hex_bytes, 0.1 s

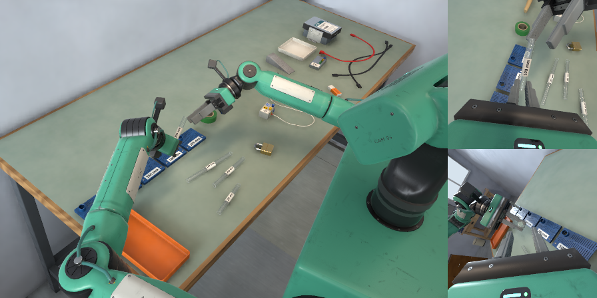R -12 763 932, -72 42 -55, -26 57 78, 40. L -69 813 867, 32 73 60, 88 0 -47, 13. Camera 900, 7 68 73, 100 -10 0

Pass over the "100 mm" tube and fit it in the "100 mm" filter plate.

80380780A80481580DA278097FA807800800800FFF
